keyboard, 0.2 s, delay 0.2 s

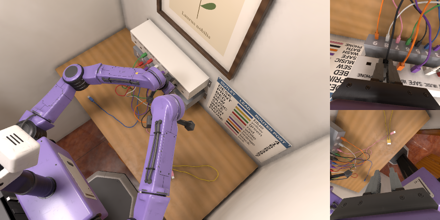R -20 815 274, -17 99 1, -1 0 -100, 27. L 44 974 547, 39 86 32, -64 0 77, 14. Base. Camera 1220, 1 91 40, 100 -1 0

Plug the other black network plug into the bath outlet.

L> a2 r1 s1 x14
